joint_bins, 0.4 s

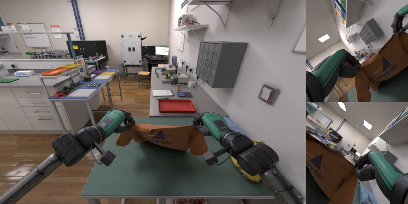R joints 0 32 -5 134 15 -44 19, 502 -179 1130, 68 17 -71, 69 18 70, 0, tips 15 47 121, 21 58 126, 4 55 124, -12 51 122, -28 53 109. L joints 17 47 -25 130 22 -36 30, 500 91 1136, 61 -35 -71, -62 35 -70, 0, tips 15 -49 121, 21 -59 127, 4 -54 125, -13 -48 122, -27 -50 109. Torso joints 363. Base. Head 0 26. Camera 105 0 1450, 89 0 -47, 0 -100 0

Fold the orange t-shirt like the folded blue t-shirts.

98 128 136 131 123 150 126 0 128 128 128 128 128 128 128 128 128 128 128 128 128 128 128 102 121 129 132 105 138 130 0 128 128 128 128 128 128 128 128 128 128 128 128 128 128 128 128 128 128 128 128 128
